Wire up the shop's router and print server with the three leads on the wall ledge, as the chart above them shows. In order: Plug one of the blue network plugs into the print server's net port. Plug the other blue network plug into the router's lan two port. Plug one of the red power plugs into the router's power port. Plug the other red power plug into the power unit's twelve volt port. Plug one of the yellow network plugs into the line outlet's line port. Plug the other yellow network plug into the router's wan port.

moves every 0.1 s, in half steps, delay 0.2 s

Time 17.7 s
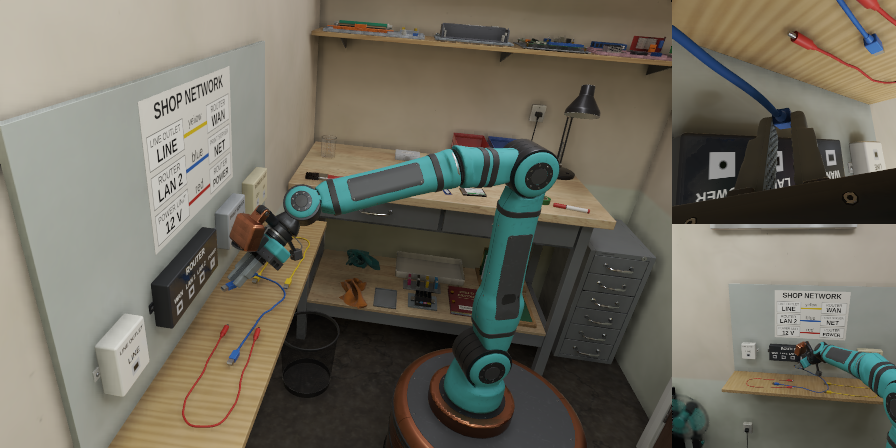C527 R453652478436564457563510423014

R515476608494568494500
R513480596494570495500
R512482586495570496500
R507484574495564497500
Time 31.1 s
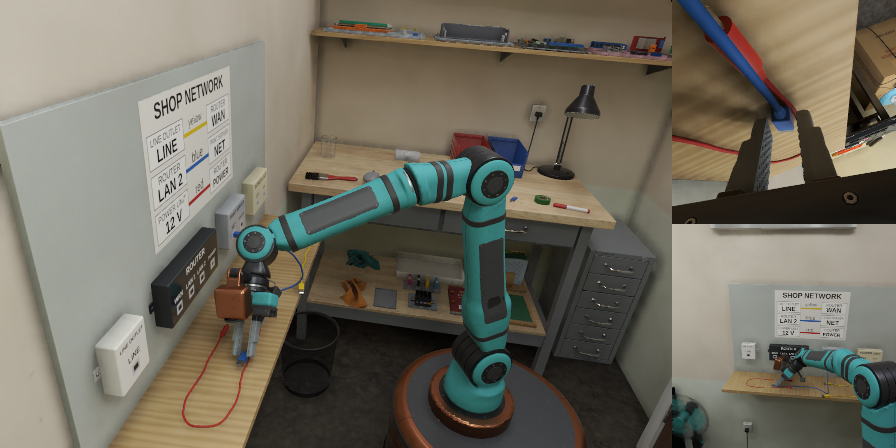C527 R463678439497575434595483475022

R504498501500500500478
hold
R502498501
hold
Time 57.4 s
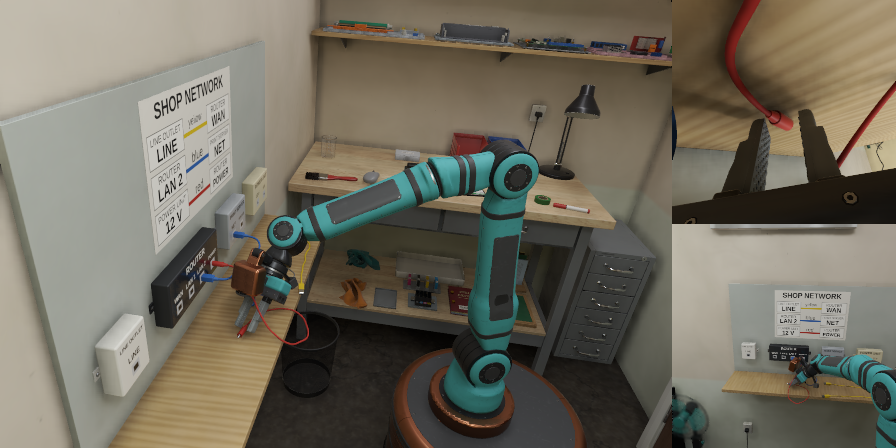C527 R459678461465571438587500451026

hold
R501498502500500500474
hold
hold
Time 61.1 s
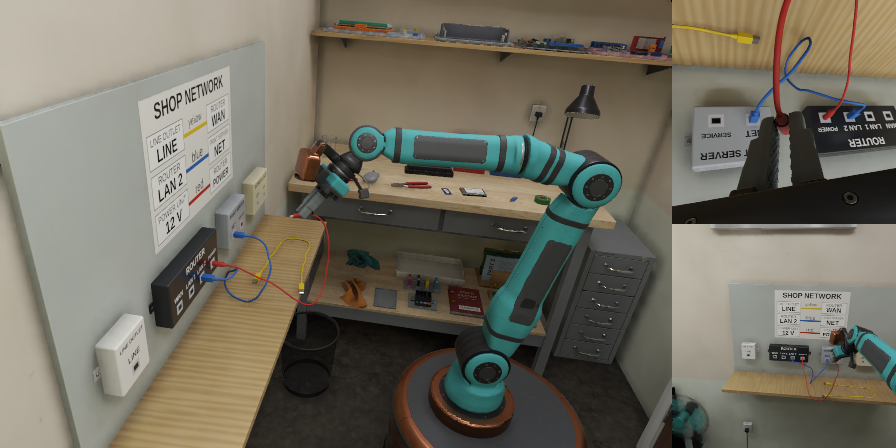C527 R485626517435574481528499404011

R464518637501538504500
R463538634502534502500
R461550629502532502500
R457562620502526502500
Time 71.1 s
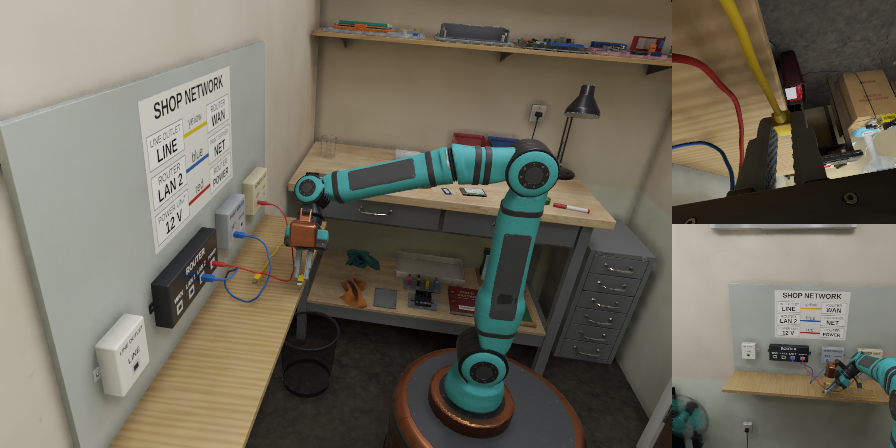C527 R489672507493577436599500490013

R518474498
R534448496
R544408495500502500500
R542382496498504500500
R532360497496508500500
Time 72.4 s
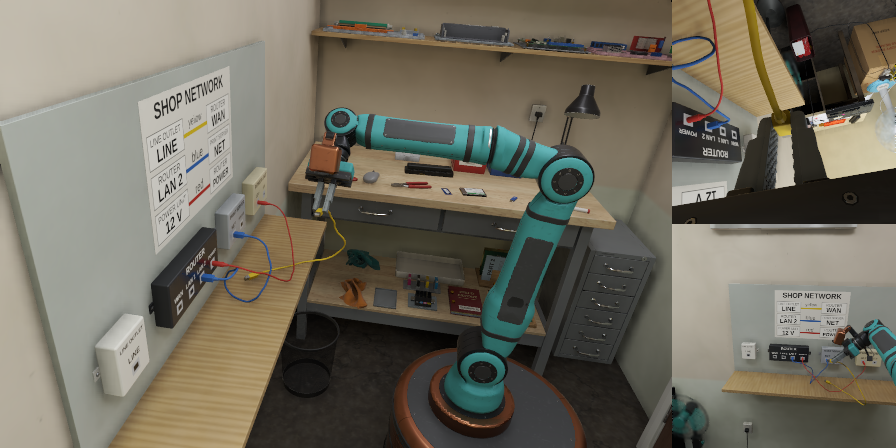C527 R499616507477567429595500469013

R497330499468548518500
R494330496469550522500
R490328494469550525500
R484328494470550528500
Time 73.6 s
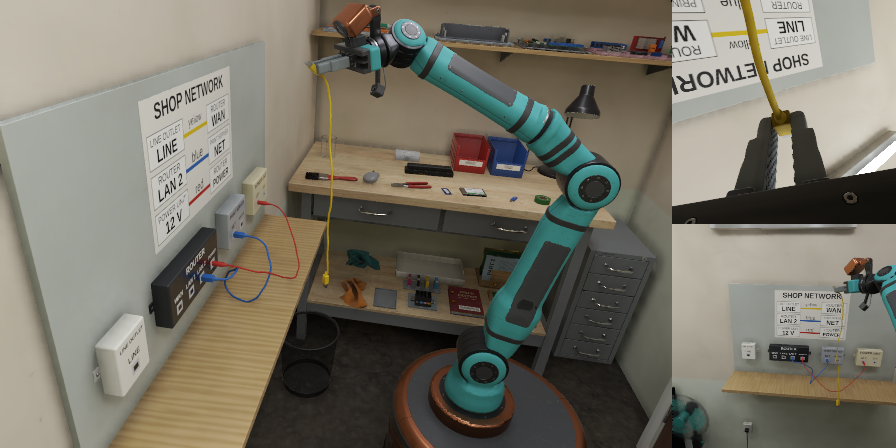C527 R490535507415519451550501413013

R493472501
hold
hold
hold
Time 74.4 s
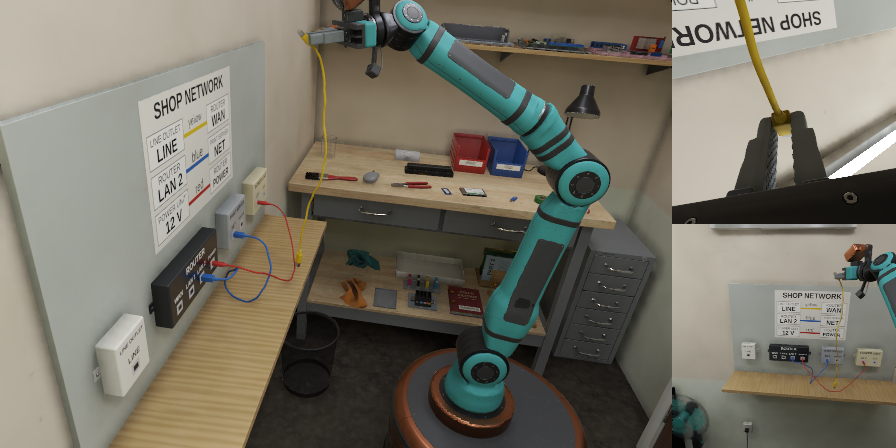C527 R487527507411514456545501411013

R497496461
R494494436
R492494418
R488492398
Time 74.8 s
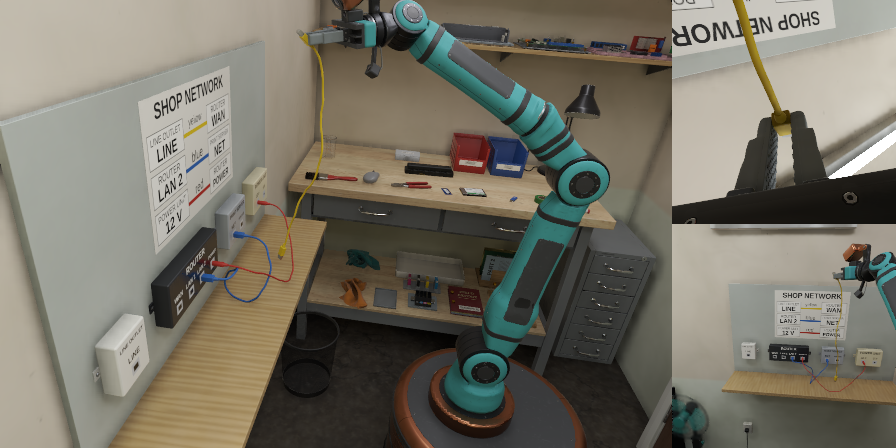C527 R486526504411514456545501411013

R486492381
R483492364
R482492352
R481492345497498501500
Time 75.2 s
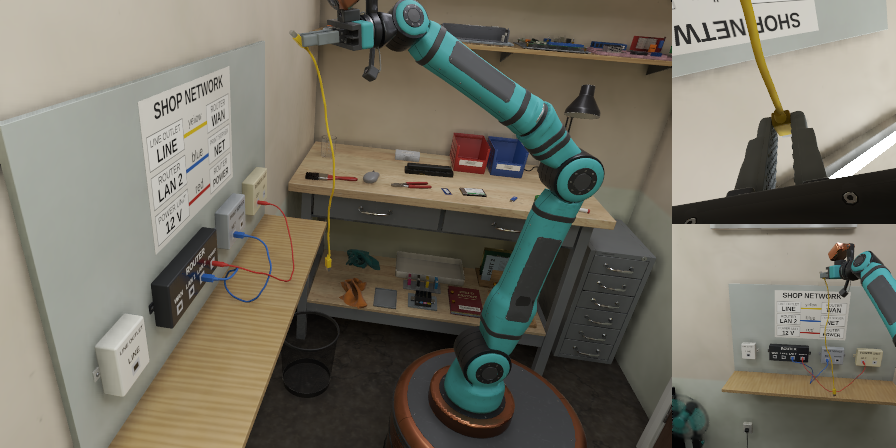C527 R483526486411514456544501410013

R478494342
R476494341
R471498343
R460498346
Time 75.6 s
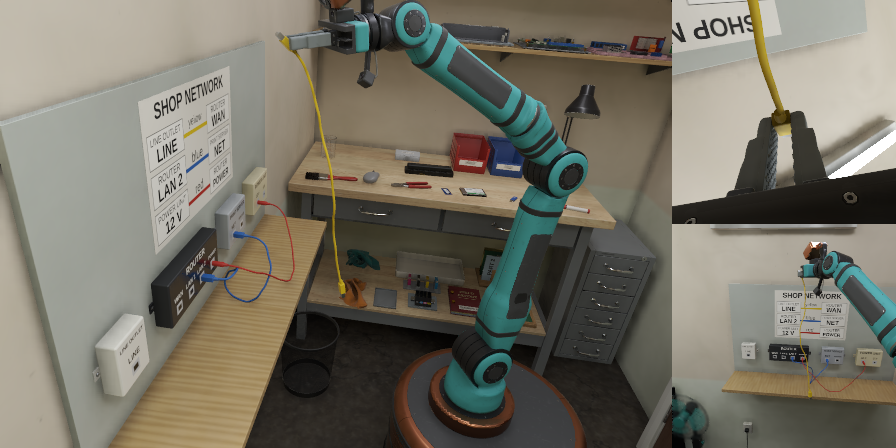C527 R479525461411514456545500410013

R447500355
R419504381
R390506416
R366508464
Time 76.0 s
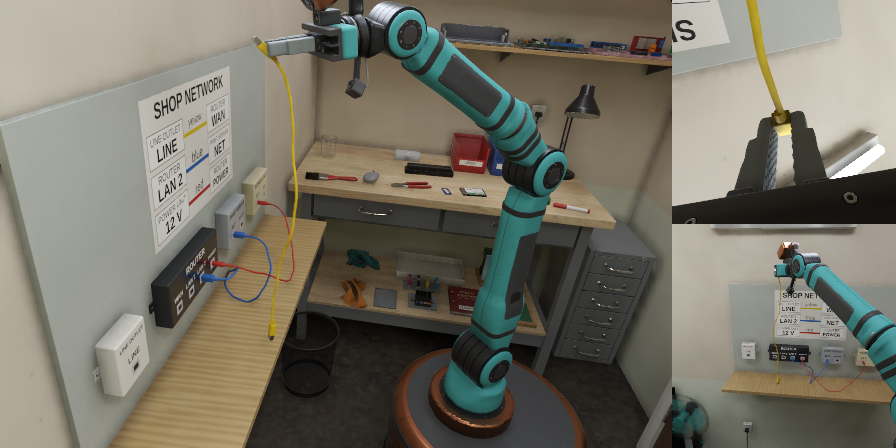C527 R471525435411514456545500411013

R357514504
R366534531
R385562536500500500500
R424598513503496495500
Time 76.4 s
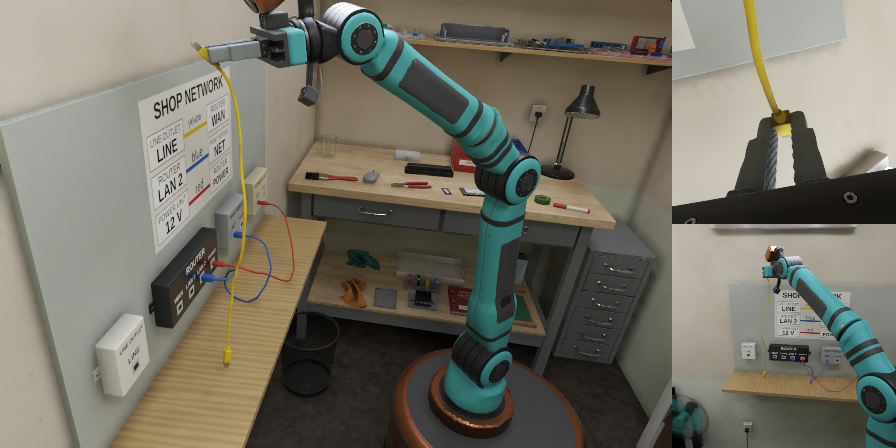C527 R449528428412514455545500411013

R461626480506490488500
R492638446513484480500
R508640422517480473500
R512638410520476468500
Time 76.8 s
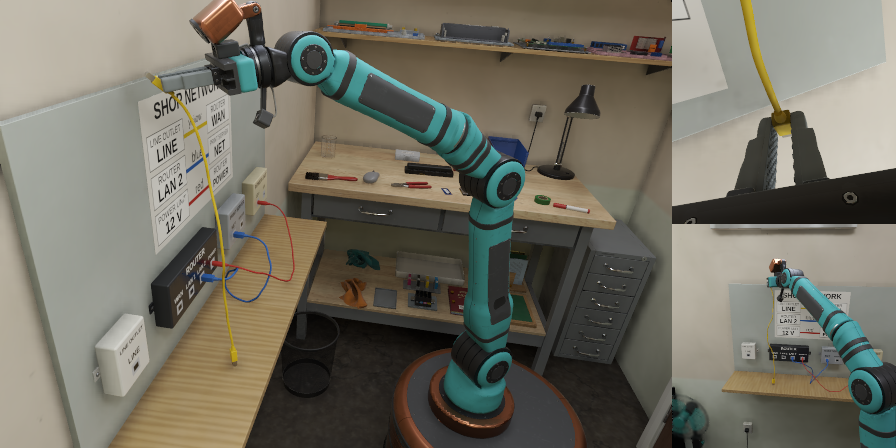C527 R436545429414518452548500412013

R514636403522476467500
R516634406522478466500
R517636409522484469500
R518638419522492471500
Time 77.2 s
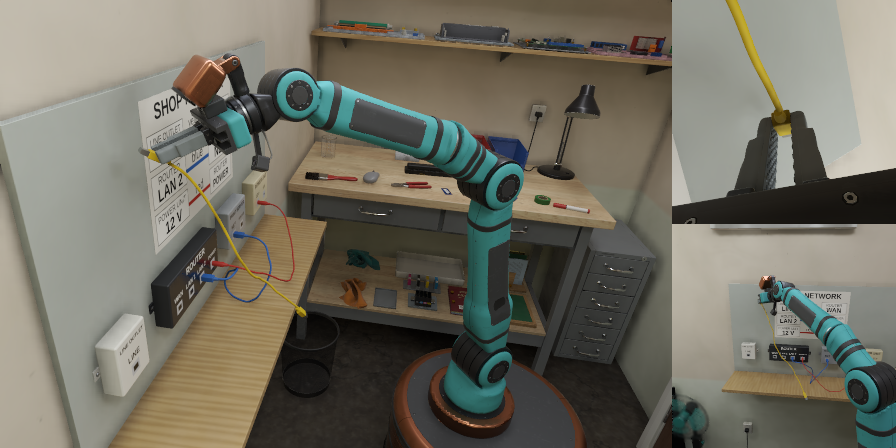C527 R437568414425538446559501419013

R517642430521500473500
R517646444517512475500
R514650457515524478500
R515654471513540480500
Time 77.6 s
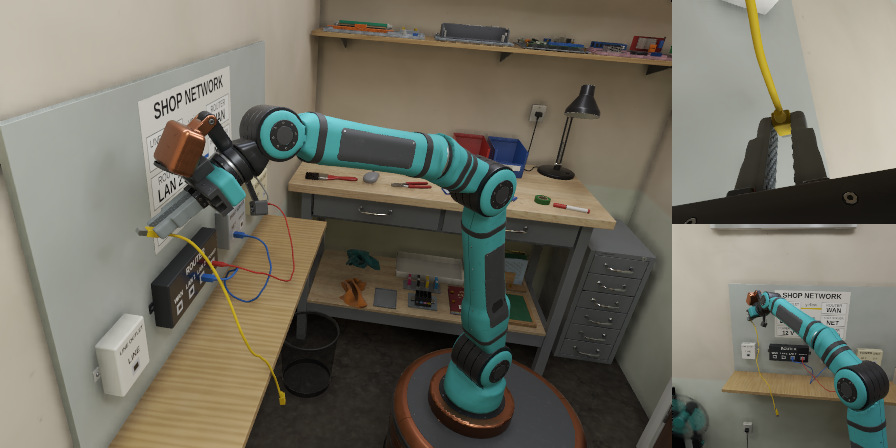C527 R439593400435556449562500422013

R513654482510552483500
R510642492508560484500
R505628498507564486500
R502606501505564487500
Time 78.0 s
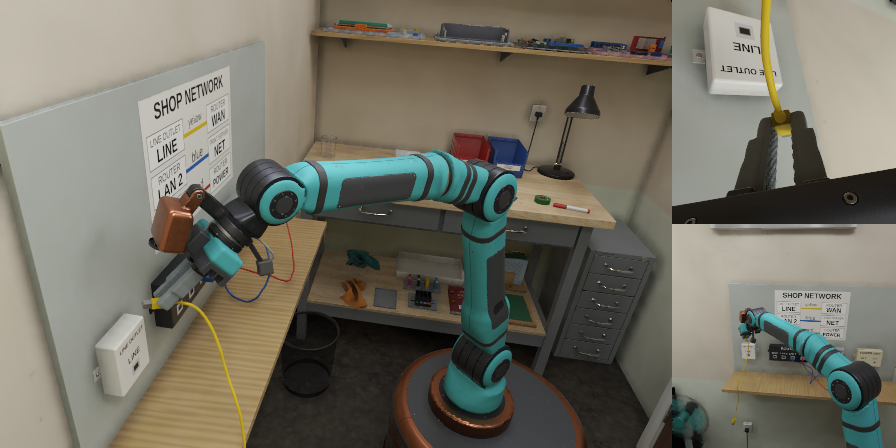C527 R441619395433567468542499409013

R497588503504562489500
R493568505502556488500
R489556505501548490500
R484544505500536492500
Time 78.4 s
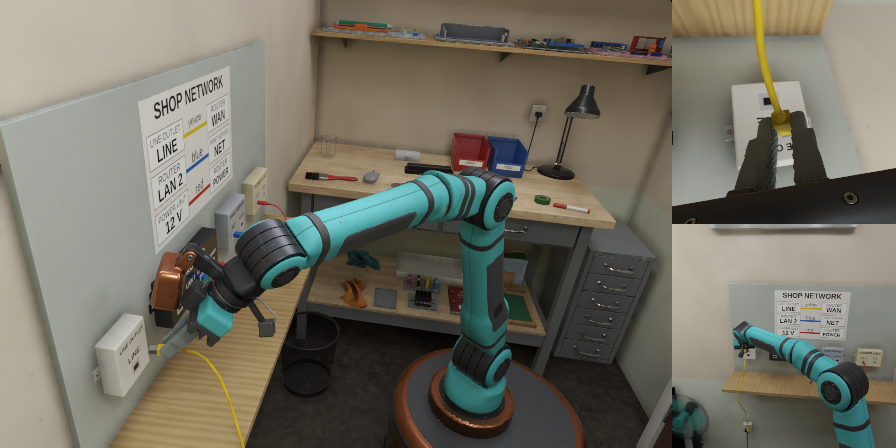C527 R441638394432573495508500400013

R478534505500526494500
R482520506
hold
R500498502500502500500
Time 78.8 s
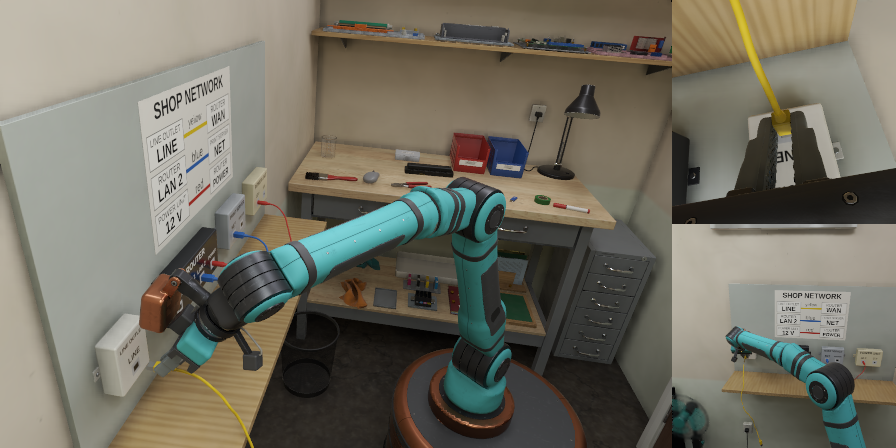C527 R438646395436576509487500401013

R502496502
hold
hold
hold
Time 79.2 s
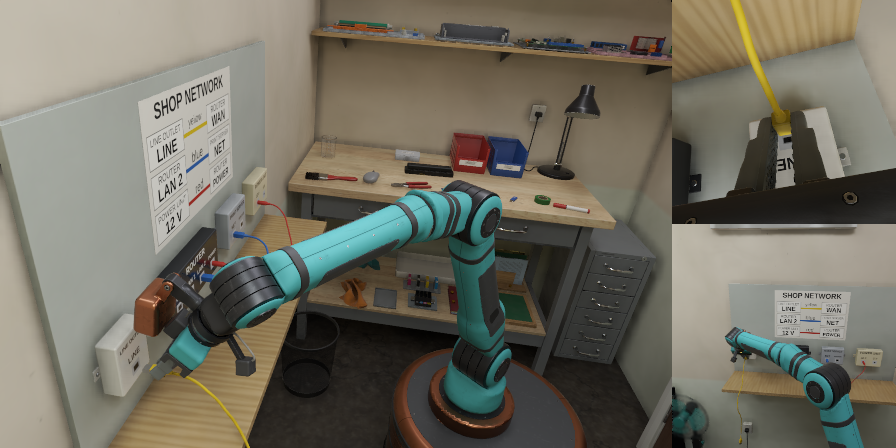C527 R437646395436576510485500401013

hold
R505496503
R505494505
hold
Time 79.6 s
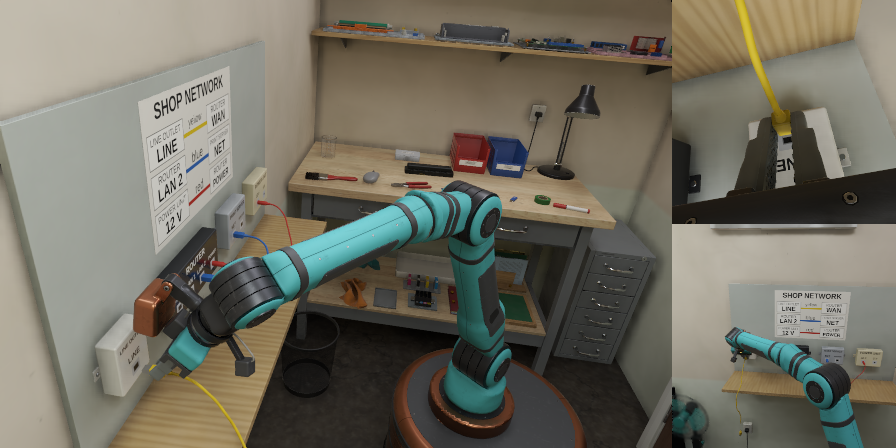C527 R437647395436576510485500401013

hold
R502496502
hold
hold
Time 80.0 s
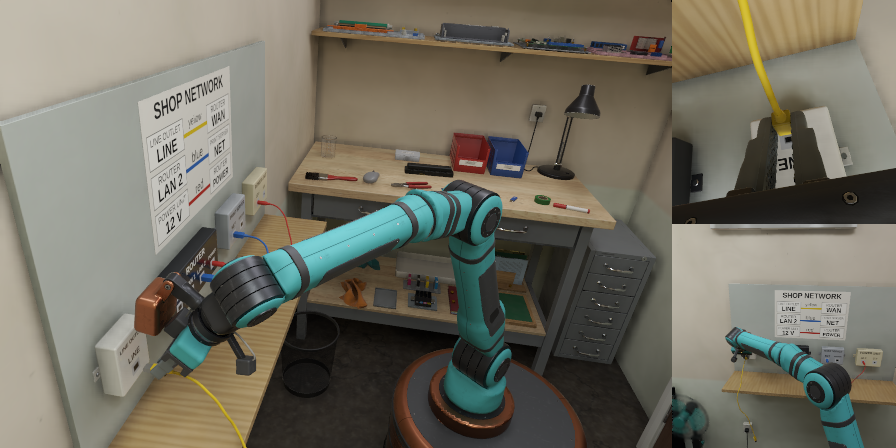C527 R437646395436576510485500401013

hold
hold
hold
R520478499500498502500
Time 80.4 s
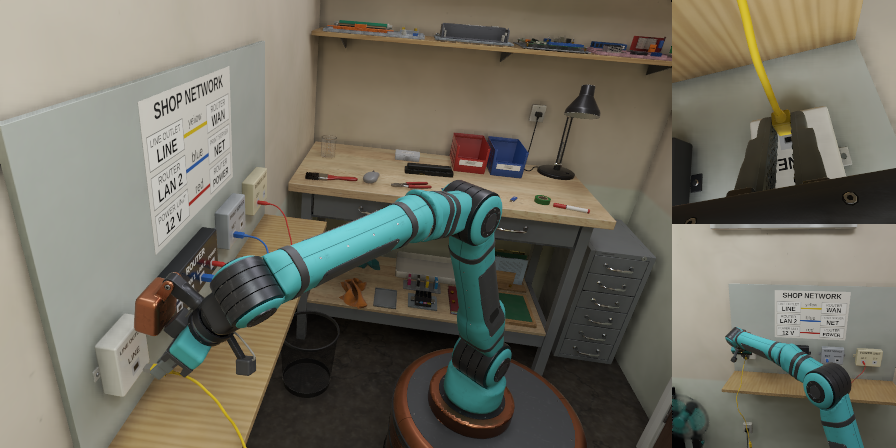C527 R437646395436576510485500401013

R538458496501494504500
R554428496503490506500
R558406498505486505500
R552388500507482505500
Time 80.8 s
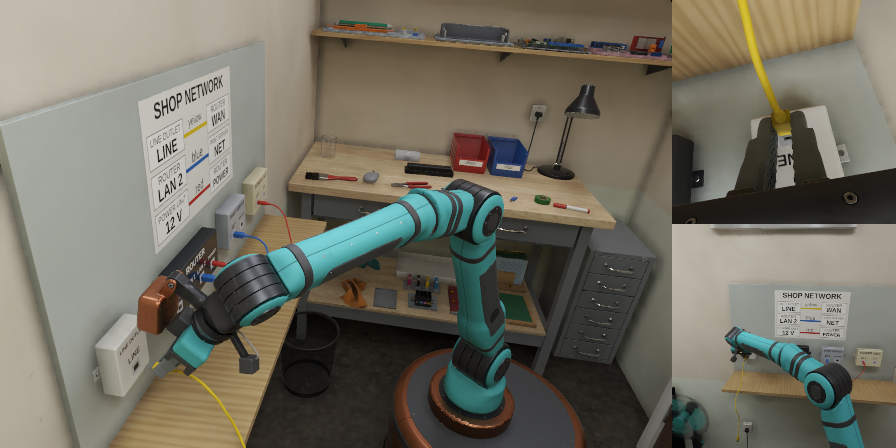C527 R440643395435575509487500401013

R546372501507478505500
R536364505508476505500
R530360509510474506500
R524358510512474506500
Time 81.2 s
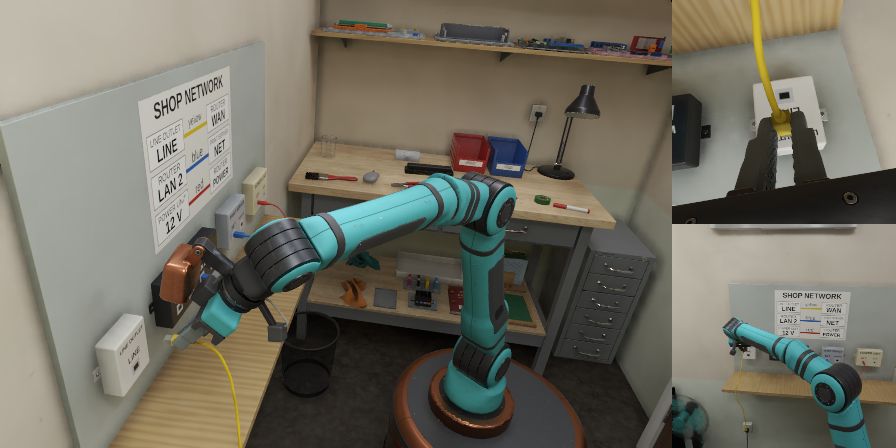C527 R449624395432573504498504400013

R520358511512472506500
R517356513511470509500
R514356518513468510500
R511356520515464510500
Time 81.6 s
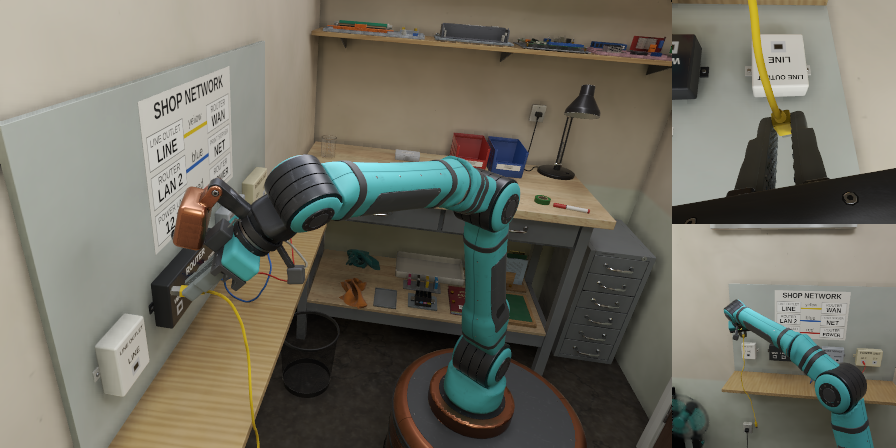C527 R452601396429571498513511402013

R510358520514460509500
R507362520516456510500
R507370523515454511500
R503384525515452512500
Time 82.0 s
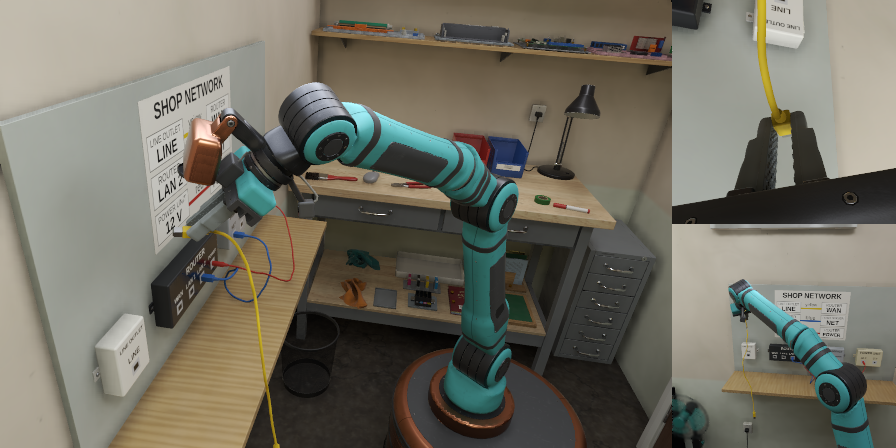C527 R454577399427568489533520408013

R502398528514452513500
R501414526511450513500
R502428526511450512500
R501442526509448512500
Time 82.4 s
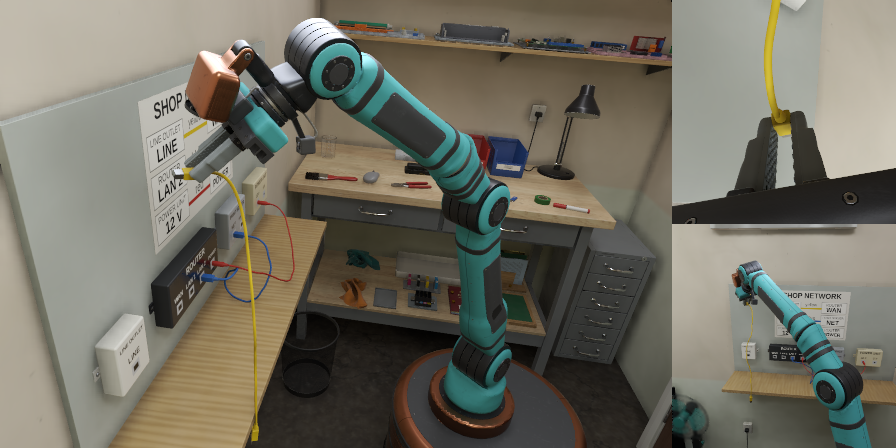C527 R454558402428565474555531423013

R500452527508450512500
R501462527507450513500
R503466526506454513500
R506474525505458511500
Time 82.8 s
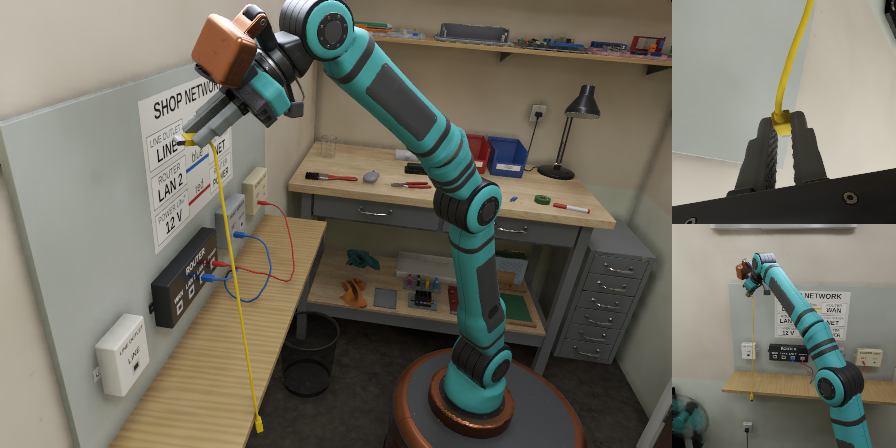C527 R453550406434562457573539444013

R500490519504464507500
R499496514503472505500
R502494513503478505500
hold
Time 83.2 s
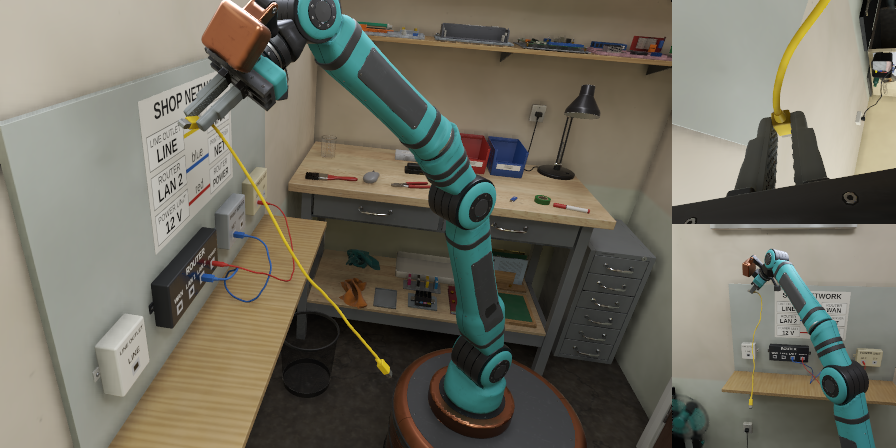C527 R454547410442560444581545464013

R504496505
hold
R501498504
hold
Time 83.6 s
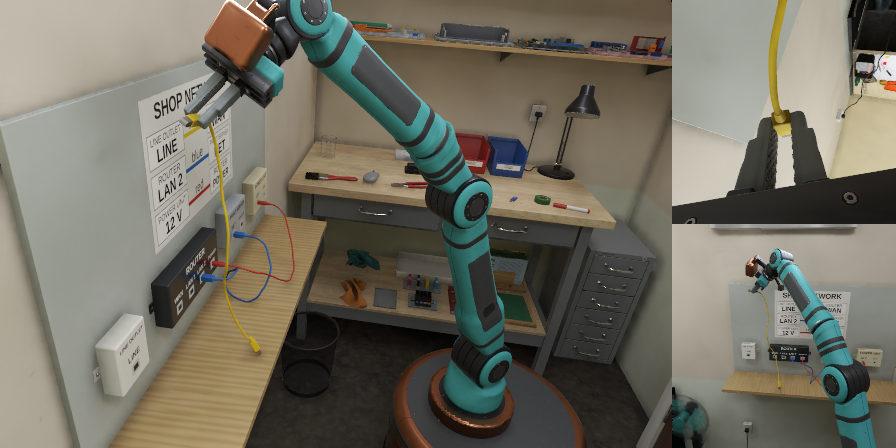C527 R454546411445559441583547470013

hold
hold
hold
hold
